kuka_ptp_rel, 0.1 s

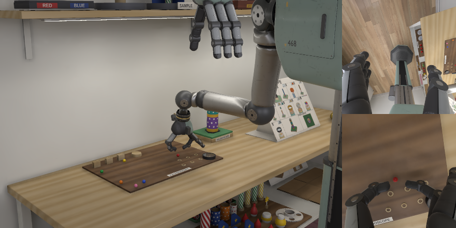R joints -7 8 72 90 -45 -83 147, 196 -665 38, 0 -19 -98, -99 -11 2, 30, tips 0 -28 128, 23 103 129, 0 20 130, -23 103 129. L joints 145 20 -119 104 -71 47 -102, 476 98 553, 0 0 -100, 0 -100 0, 126, tips 0 76 145, 23 -74 147, 0 -74 147, -23 -74 147. Torso joints 879. Base. Camera 894 872 634, -38 -89 -25, -92 39 0

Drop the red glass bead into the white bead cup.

R: PTP_REL {A1 -0.01, A2 -0.01, A3 0.03, A4 -0.05, A5 0.26, A6 0.07, A7 -0.29}
R: GRIP(25.5)
R: SET_thumb({thumb_x 0.0, thumb_y -1.1, thumb_z -0.9})
R: SET_middle({middle_x 0.0, middle_y -1.6, middle_z -1.1})
L: PTP_REL {A1 0.06, A2 0.02, A3 0.04, A4 0.04, A5 -0.03, A6 0.03, A7 0.02}
